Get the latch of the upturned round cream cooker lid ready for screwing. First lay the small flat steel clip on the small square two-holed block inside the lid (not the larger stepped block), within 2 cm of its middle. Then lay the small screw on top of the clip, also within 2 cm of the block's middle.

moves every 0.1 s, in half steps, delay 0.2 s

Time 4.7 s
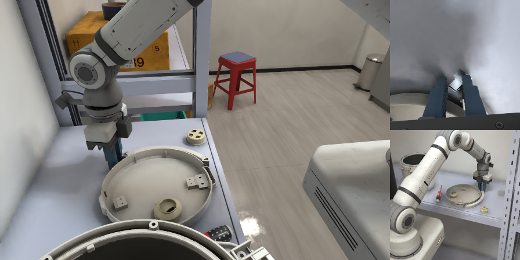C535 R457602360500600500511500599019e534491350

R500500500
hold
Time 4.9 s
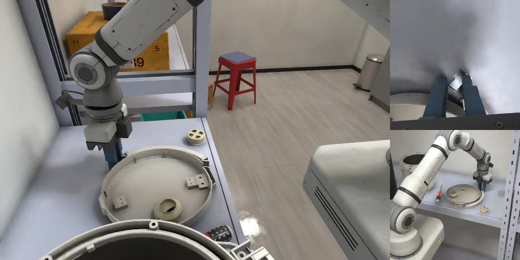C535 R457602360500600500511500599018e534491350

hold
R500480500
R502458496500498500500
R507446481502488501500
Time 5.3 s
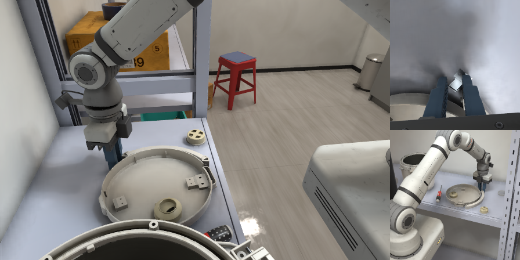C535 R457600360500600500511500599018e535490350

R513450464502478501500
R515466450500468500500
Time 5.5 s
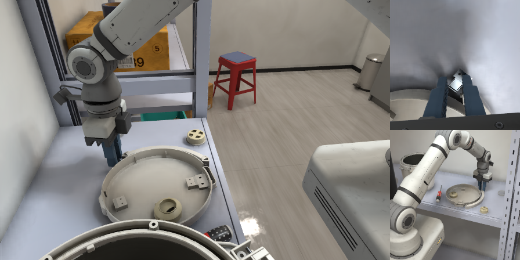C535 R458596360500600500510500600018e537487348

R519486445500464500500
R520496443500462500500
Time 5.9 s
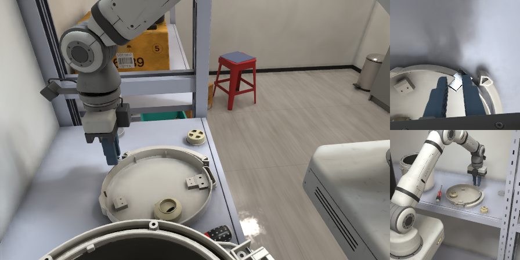C535 R461590349499600501486499599018e541481343

R519500440498460499500
R520506443498462499500
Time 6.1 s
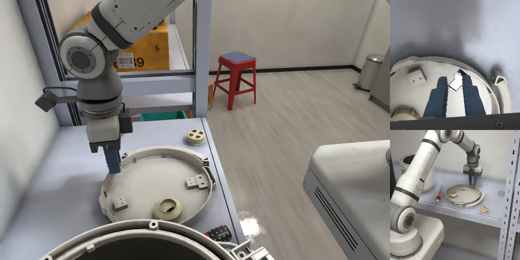C535 R463590343500600501472499596018e542480339

R518514447500466500500
R513524462500476500500
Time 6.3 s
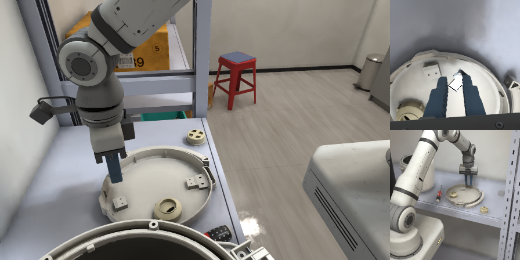C535 R466591335500600500455500589018e543479337

R507528481500488500500
R502522496
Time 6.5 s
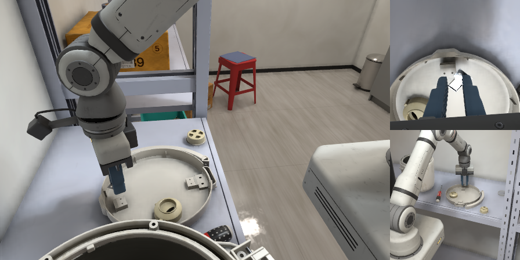C535 R467592331500600500448499585018e543479334

R500508500
hold
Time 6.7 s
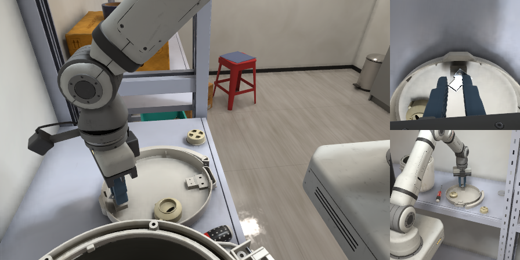C535 R467595330500600500445499584018e542480334

hold
R502508501498498499500
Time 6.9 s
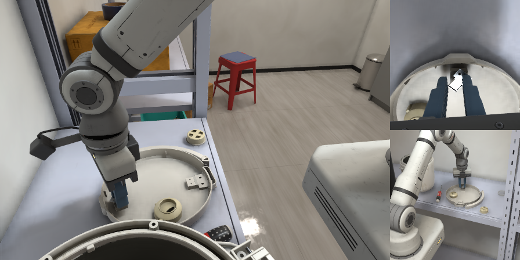C535 R467596330500600500446499584018e542480334

R504516502498498499508
R501514503
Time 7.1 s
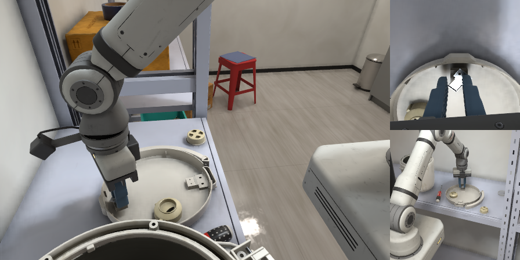C535 R467596330500600500445500584018e541480334

hold
hold
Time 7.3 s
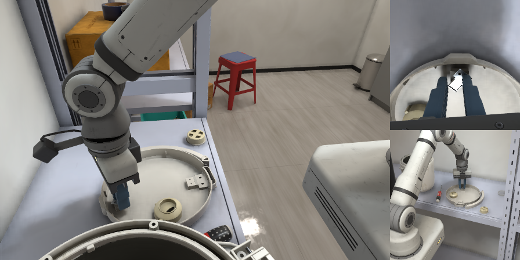C535 R468598330500600500445501583025e541481334

hold
hold
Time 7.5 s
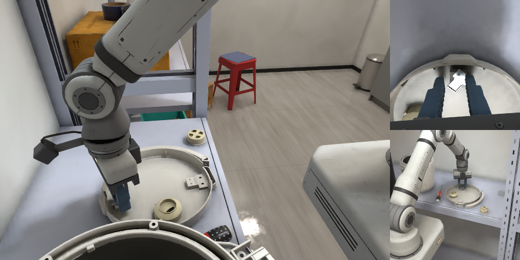C535 R468598330500600500445500583026e541481334

R499480502
R498462508500504500500
R492456527502518501500
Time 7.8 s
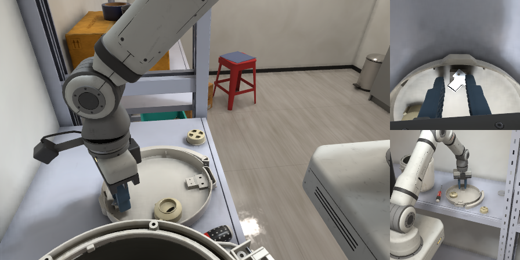C535 R468598330500600500445500583026e541481334

R485468546502530501500
R479480554499536502500
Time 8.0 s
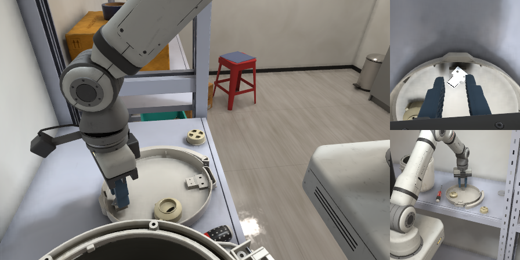C535 R467592333500600500449500586026e543479335

R478490556499536502490
R480496557501536503500
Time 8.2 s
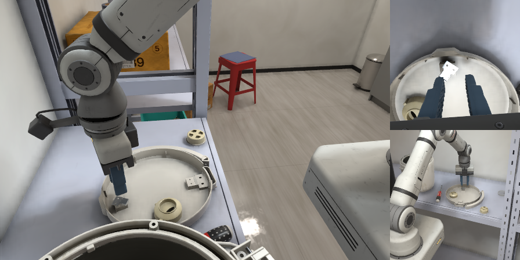C535 R465590337499600500458500591026e543479338

R480498557501536503500
R481500555501538503500
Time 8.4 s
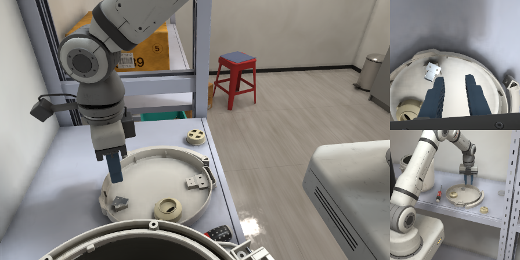C535 R463589343499600500470500595023e542480341

R480500557501538503500
R480500557501536503500
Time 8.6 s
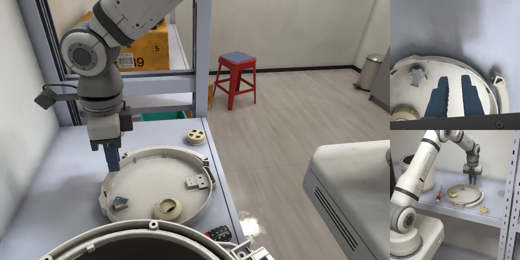C535 R461589350498600501487499599016e541481344

R480498557501536503500
R483500556501536503500
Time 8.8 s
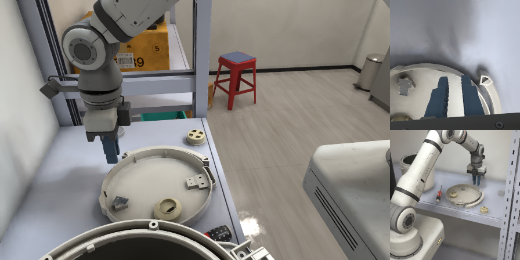C535 R458589356497600501501499600016e540482347

R480500557501538503500
R480498557501538503500
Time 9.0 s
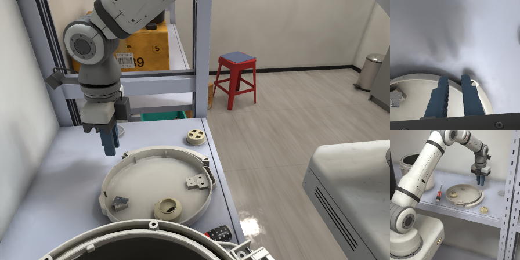C535 R457589362496600502514499599016e539484350

R480498557501536503500
R480500557501536503500
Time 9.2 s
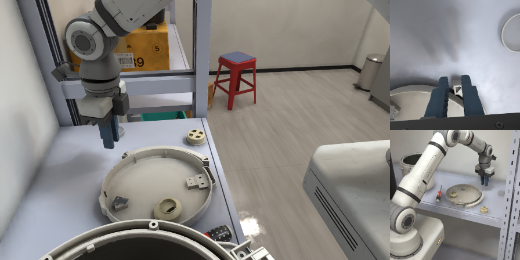C535 R454589368496600503528498596016e538486352

R480500557501536503500
R482502558501536503500
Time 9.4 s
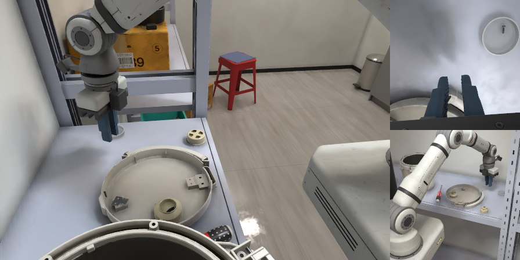C535 R452589374495600504540499592016e537488355

R482502558501536503500
R483506556500538504500
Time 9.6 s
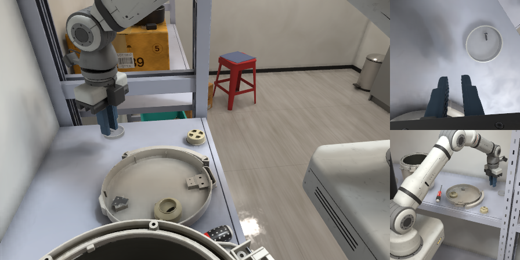C535 R450589381495600505552499585016e536491358

R482510553500536504500
R487522538501524503500
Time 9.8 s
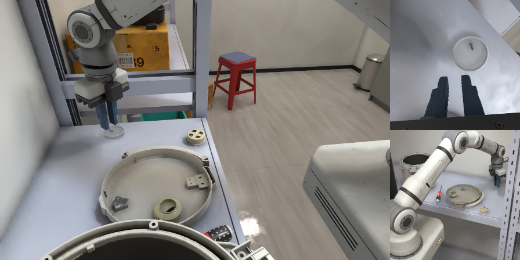C535 R449590387494600505563499577016e534494361

R492528523500514500500
R497520507500506500500
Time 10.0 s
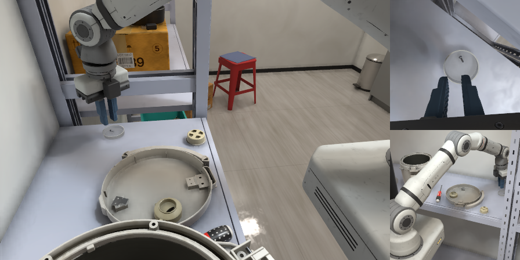C535 R447591391494600506570500571016e533497363

hold
hold
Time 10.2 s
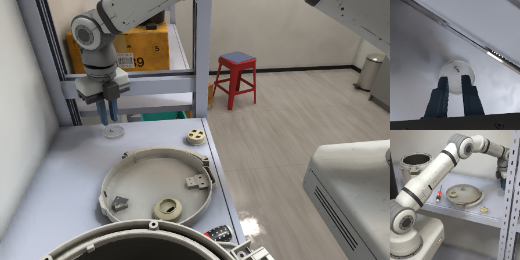C535 R447594392495600506573500569016e532499364

R500500500
R500502500
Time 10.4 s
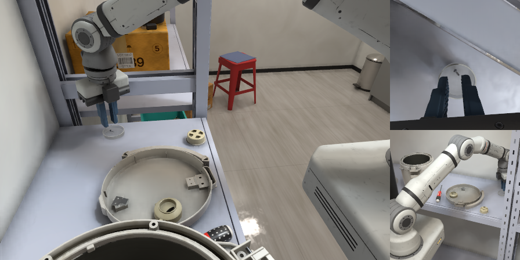C535 R447594392494600506573500568016e532499364

R504510500502508501500
R507518499502514501500
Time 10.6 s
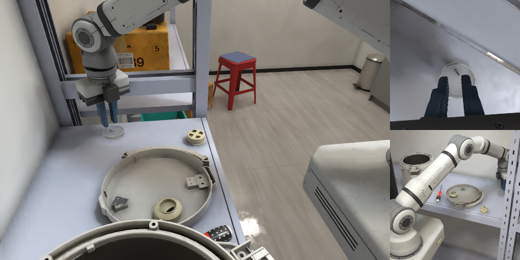C535 R447594392494600506573500568016e532499364

R504524497500512500500
R501526498500508500500
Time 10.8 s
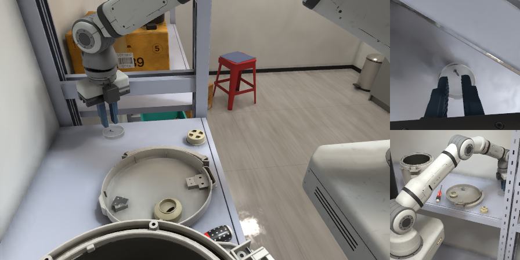C535 R447596392494600507576500565016e532499364

R500524500
R500518500
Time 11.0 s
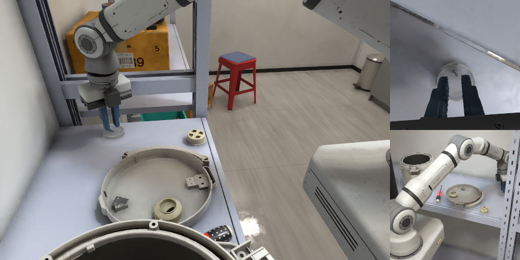C535 R447598392495600507578500563016e531501364

hold
hold
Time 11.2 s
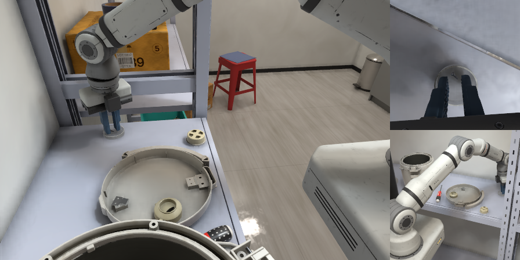C535 R447601392495600507579500562016e531502364

hold
hold
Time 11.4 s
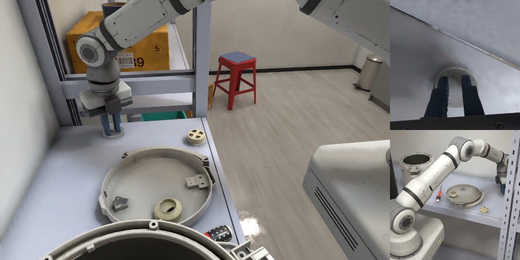C535 R447601392495600507579500562016e531502364

R502500501500500500497
R502500501500500500496
hold
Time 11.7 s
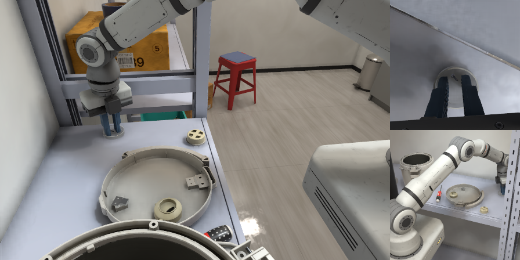C535 R447601392495600507578500562016e531502364

R500500500500500500497
hold
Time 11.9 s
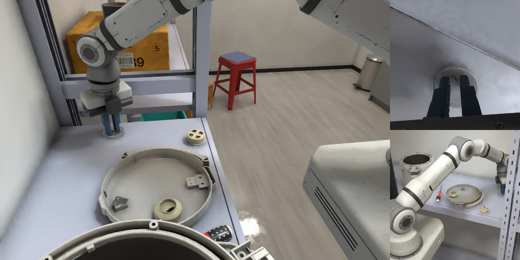C535 R448601392495600507578500562012e531502364

R500500500500500500497
hold
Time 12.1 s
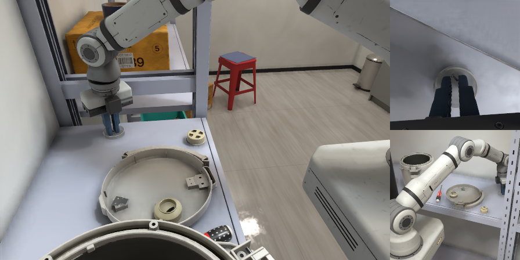C535 R448601392495600507578500562008e531502364

hold
hold
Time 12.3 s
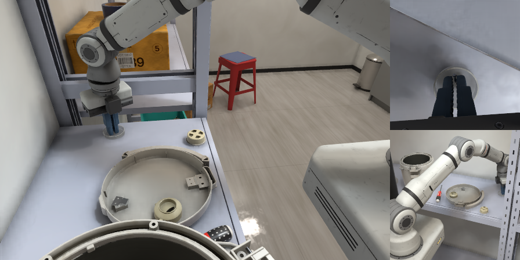C535 R448601392495600507578500562002e531502364

hold
R501480498
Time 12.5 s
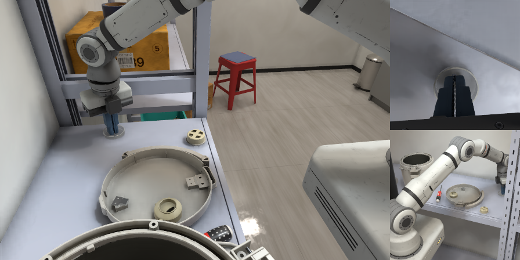C535 R448601392495600507578500562002e531502364

R502458490500498500500
R511448468500492500500
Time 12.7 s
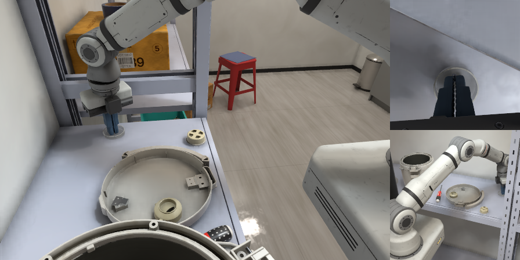C535 R448601392495600507579500562002e531501364

R521454441500486500500
R530470417500480500500
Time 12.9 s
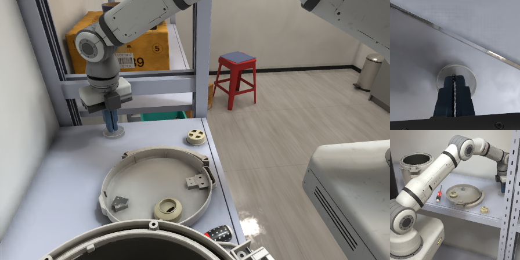C535 R448596391494600507578500563002e533497362

R535486402500476500500
R538496394500476500500
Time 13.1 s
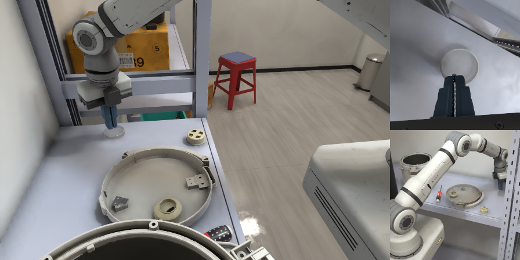C535 R451591381494600507572500569002e536490358

R540498395498476499500
R540498395498474499500
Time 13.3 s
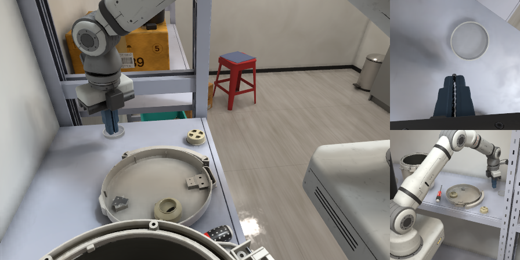C535 R454591373493600507567500574002e539485352

R540498395500474500500
R538498394500474500500
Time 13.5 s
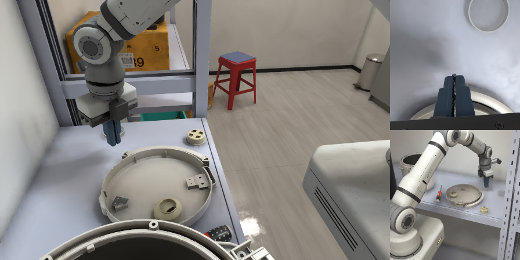C535 R458591362493600506560500580002e541481347

R539498397498476499500
R533504410498478499500
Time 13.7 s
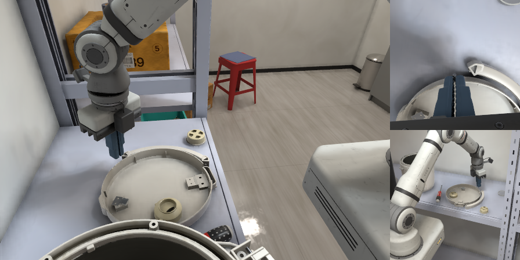C535 R462591350492600505552500585002e544477341

R529508425500482500500
R519518449500488500500
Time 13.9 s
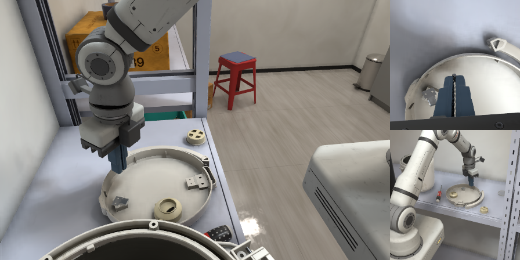C535 R467591337491600504543500590002e546475337

R512524470500494500500
R503518488498496499500
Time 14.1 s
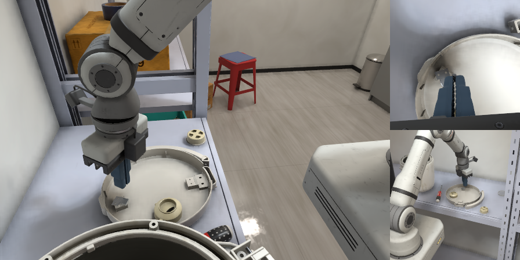C535 R469592332491600504539500592002e547475334

R502508496
R502500501
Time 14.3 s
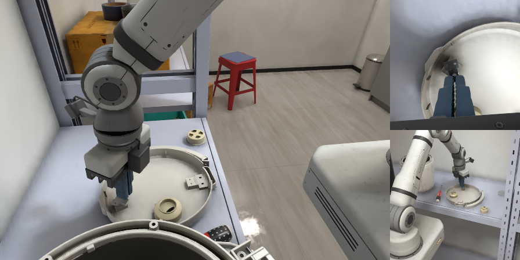C535 R470594330491600504538500593002e546476333

hold
R499500502
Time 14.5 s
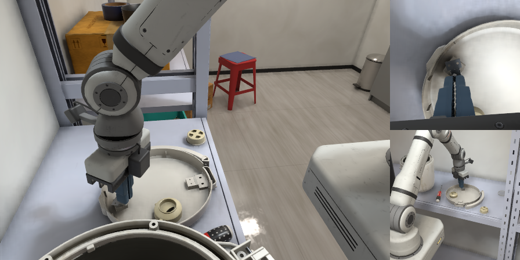C535 R470595330491600503537500593002e546476333

R498508504
R498514504501500498500
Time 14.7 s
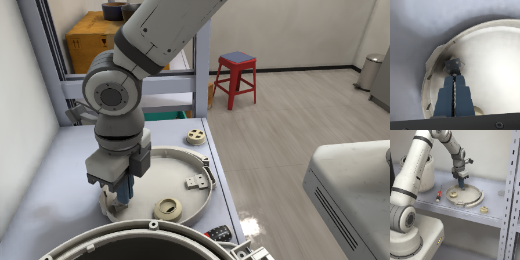C535 R470595330491600503537500593002e546476333

R498512504
hold
